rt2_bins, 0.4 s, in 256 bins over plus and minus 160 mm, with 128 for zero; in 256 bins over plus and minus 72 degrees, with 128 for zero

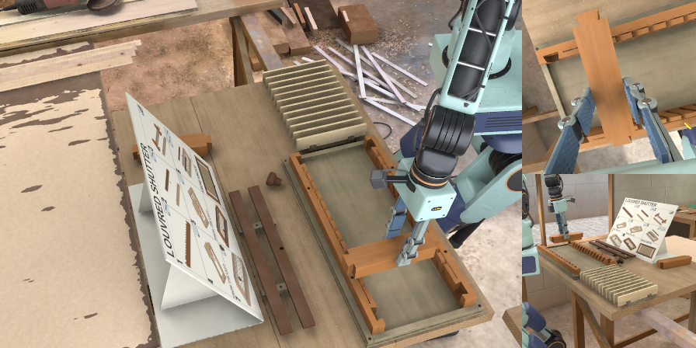R 281 438 106, 15 3 -99, 24 -97 1, 43. Camera 548 1135 1056, -2 -69 -73, -100 5 -2

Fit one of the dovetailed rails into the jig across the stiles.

0 97 180 118 129 128 129 199
